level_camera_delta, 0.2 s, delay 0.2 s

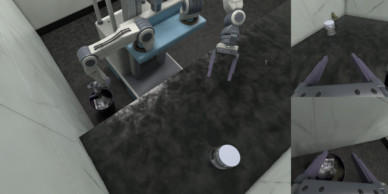R -460 1174 621, -71 70 9, -19 -31 93, 80. L 321 643 413, -19 58 -79, -97 0 24, 78. Camera 1612, -1 90 44, 100 1 0

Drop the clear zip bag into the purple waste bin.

R492478517500500500500
